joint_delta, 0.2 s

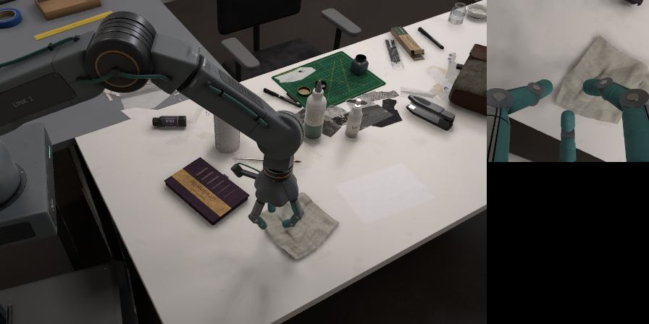R joints 19 59 71 -16 58 -53, 643 -205 830, 0 0 -100, 95 30 0, 41, tips 0 -28 147, 25 14 147, -25 14 147. Torso joints 519. Camera 373 -811 1683, 22 66 -71, 95 -31 0

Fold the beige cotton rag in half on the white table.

R498518491493500514501t500500500i500500500m499501501
